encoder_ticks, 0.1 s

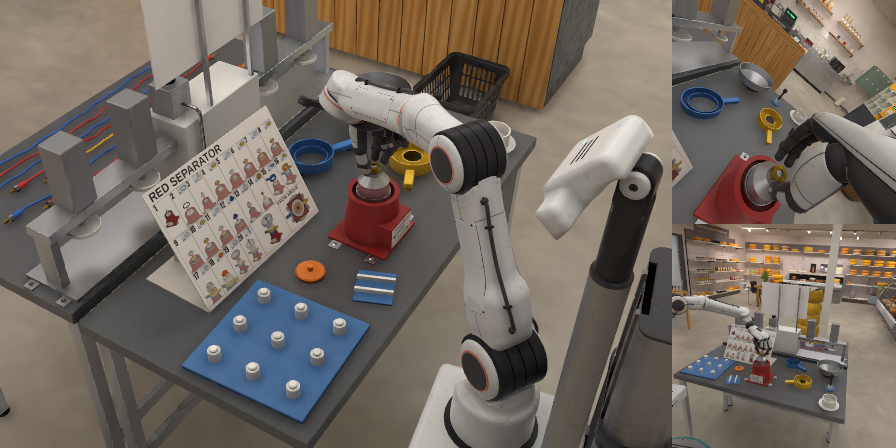R joints 40 20 90 -61 68 60, 475 -499 971, -5 -3 -100, -18 -98 4, 34, tips 21 39 177, 34 94 178, 9 94 178, -14 57 94, -30 55 85. Torso joints 424. Base. Camera -19 950 2086, 29 -71 -65, -93 -38 0
2498,2280,3069,1357,2826,2734,34,21,39,177,34,94,178,9,94,178,-14,57,94,-30,55,85,424,0,0,2048

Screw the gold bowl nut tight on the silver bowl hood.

2539,2218,3151,1468,2623,2591,34,21,38,177,34,94,178,9,95,178,-14,57,94,-30,56,84,424,0,0,2048
